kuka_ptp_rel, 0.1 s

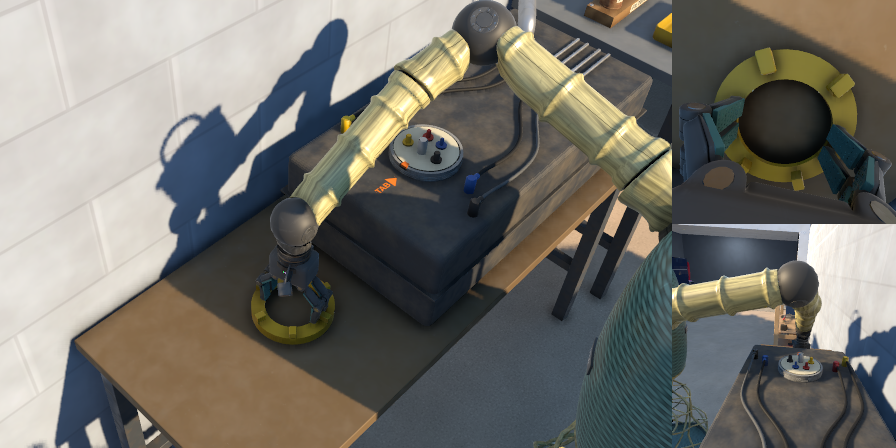R joints 109 28 52 100 104 60 -19, 744 -77 29, -1 0 -100, 99 -14 -1, 103. Torso joints 518. Base. Camera 372 867 1349, 20 -65 -73, -94 -35 5

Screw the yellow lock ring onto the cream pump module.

PTP_REL {A1 0.61, A2 0.20, A3 0.28, A4 0.10, A5 0.56, A6 0.59, A7 -0.29}
GRIP(103.0)
